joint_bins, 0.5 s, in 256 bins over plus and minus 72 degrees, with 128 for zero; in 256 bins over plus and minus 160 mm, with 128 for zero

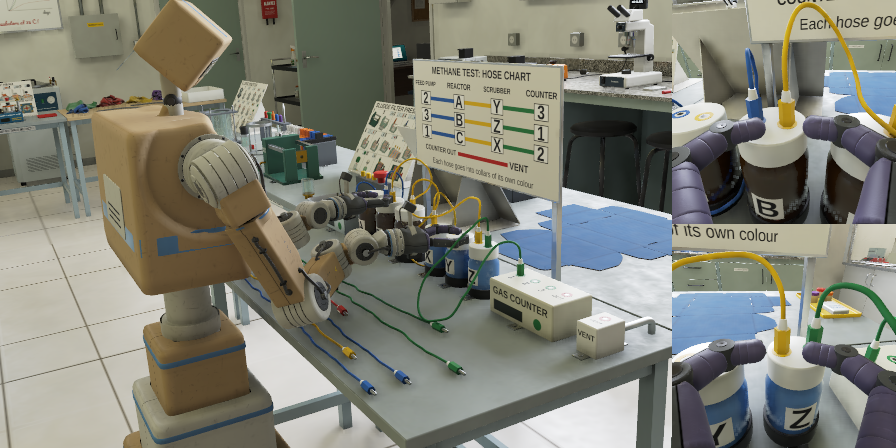R joints 24 2 -49 87 62 -20 88, 583 -193 141, 97 -24 -1, -24 -97 1, 26, tips 0 -22 130, 0 21 131. L joints 24 -3 -49 87 64 -20 83, 582 167 157, 97 24 -1, 24 -97 -1, 27, tips 0 22 130, 0 -21 131. Torso joints 443. Base. Camera -321 -1466 629, 41 87 -28, 90 -44 -7

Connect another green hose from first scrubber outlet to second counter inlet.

120 161 122 163 107 111 130 53 128 128 128 128 128 128 119 163 123 165 106 108 129 54 128 128 128 128 128 128 128 128 128 128
